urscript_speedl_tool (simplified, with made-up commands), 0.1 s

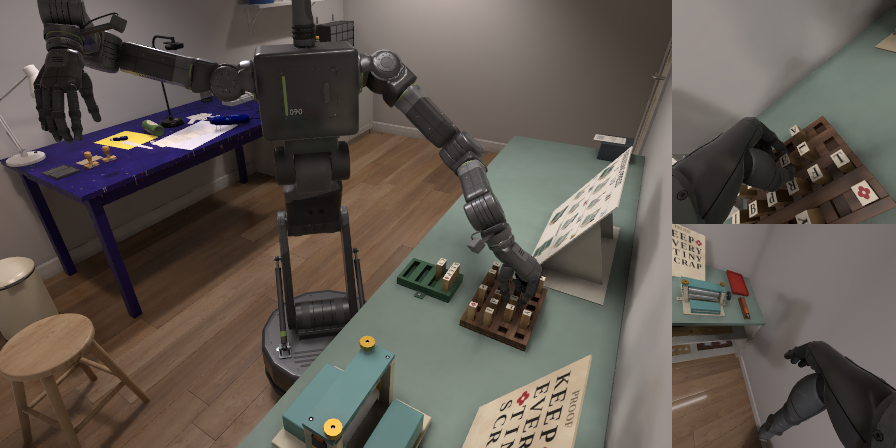R -499 242 798, 0 100 0, 13 0 -99, 96, tips 15 -12 123, 21 106 124, 4 106 125, -13 107 122, -28 104 102. L 392 665 734, -1 100 0, -83 0 56, 5, tips 15 -32 125, 16 -61 126, 6 -43 74, -10 -40 66, -22 -39 60. Base. Camera 722, -2 52 85, 100 3 0

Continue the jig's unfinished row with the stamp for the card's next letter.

right: speedl(in_tool([0.000, 0.000, 0.000, 0.00, 0.00, 0.00]), a=5)
right: rq_move(0)
right: set_thumb([0.000, 0.000, 0.000])
right: set_index([0.000, 0.000, 0.000])
right: set_middle([0.000, 0.000, 0.000])
right: set_ring([0.000, 0.000, 0.000])
right: set_little([0.000, 0.000, 0.000])
left: speedl(in_tool([0.001, 0.004, 0.003, 0.00, 0.00, 0.00]), a=5)
left: rq_move(255)
left: set_thumb([-0.001, -0.027, -0.017])
left: set_index([0.002, 0.021, -0.017])
left: set_middle([0.002, -0.003, -0.020])
left: set_ring([0.000, 0.000, -0.010])
left: set_little([0.004, -0.005, -0.011])
set_base([0.000, 0.000, 0.00])
